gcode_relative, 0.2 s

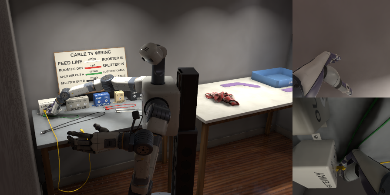R 819 -488 42, 94 -27 -19, -12 27 -95, 0, tips 10 39 122, 16 59 126, 6 45 63, -10 43 56, -22 42 51. L 368 504 385, 75 -66 1, -66 -75 -9, 96, tips 15 12 123, 21 -106 124, 4 -106 125, -13 -107 122, -28 -104 102. Base. Camera 198 1399 849, -6 -93 -36, -100 6 0

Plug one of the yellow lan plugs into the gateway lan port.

T1 G91 G1 X0.5 Y-0.5 Z0.1
T1 M100 (thumb) -1.6 0.9 -0.7
